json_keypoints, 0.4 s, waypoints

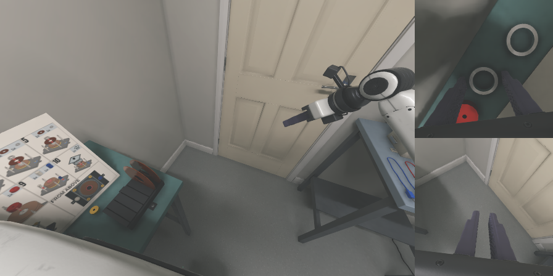R 642 -183 1030, 46 34 -82, 60 -80 0, 18. L 159 729 878, 6 4 -100, 54 -84 0, 65. Base. Head 15 45. Camera 149 21 1368, 69 18 -71, 25 -97 0
{"right": {"points": [586.2, -224.1, 1128.5, 630.4, -168.0, 1030.3, 653.1, -198.6, 1030.4]}, "left": {"points": [151.8, 724.9, 997.2, 181.6, 693.5, 877.5, 135.7, 765.3, 877.6]}, "base": [0.0, 0.0, 0.000], "head": [0.255, 0.783]}

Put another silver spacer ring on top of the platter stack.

{"right": {"points": [587.0, -224.7, 1129.0, 630.8, -168.0, 1030.8, 653.5, -198.6, 1030.7]}, "left": {"points": [151.2, 726.0, 994.1, 174.7, 703.7, 874.5, 142.1, 755.6, 874.2]}, "base": [-0.3, 0.0, 0.000]}
